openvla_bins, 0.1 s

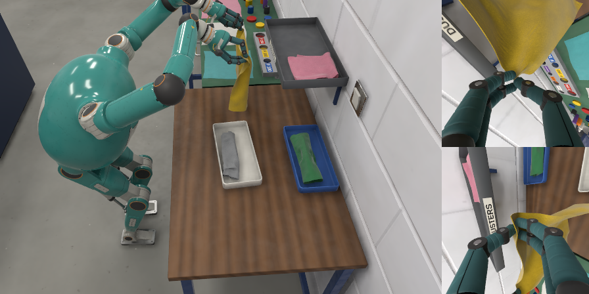R 85 -336 1287, 82 35 45, -57 58 58, 0, tips 0 -6 143, 12 8 145, -12 7 145. L 75 -498 1433, 82 35 45, -47 -3 88, 0, tips 0 6 144, 12 -7 146, -12 -4 145. Base. Camera 1045, -1 -68 -74

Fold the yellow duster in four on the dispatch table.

128 128 128 128 128 128 0 128 128 128 128 128 128 128 128 128 128 128 128 128 128 128 0 128 128 128 128 128 128 128 128 128 128 128 128
